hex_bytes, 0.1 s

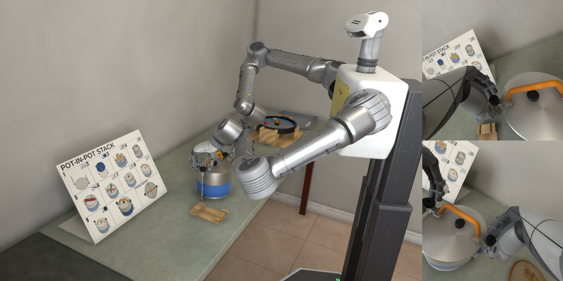R 92 673 1461, -8 99 -11, -85 -1 52, 31, tips 15 27 134, 26 74 135, 7 74 135, -11 43 71. L -8 671 1313, 4 99 14, 97 0 -24, 31, tips 15 -27 134, 25 -74 136, 7 -75 136, -11 -43 71. Base. Camera 822, 1 39 92, 100 -4 0

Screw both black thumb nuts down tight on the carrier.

7FA7FB80285681A5B2B388008008008008008008008008008008008008008017FC84880454DB2E800800800800800800800800800800800800800800800
